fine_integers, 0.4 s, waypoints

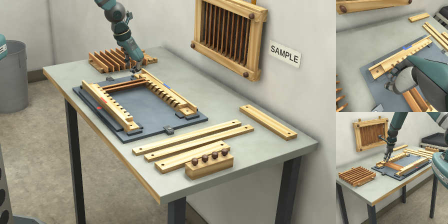R 388 -460 74, 42 32 -85, -30 -83 -46, 11, tips 15 34 124, 21 60 125, 4 61 125. Base. Camera -1264 -961 763, 87 18 -46, 22 -98 1
38802,-46042,7375,-26162,5573,-4927,1146,1460,3386,12396,2131,5990,12531,448,6072,12496,0,0,0

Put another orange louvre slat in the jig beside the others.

49965,-43946,7365,-28036,-1373,-3984,1123,1389,3434,12399,2129,5996,12530,450,6081,12493,0,0,2
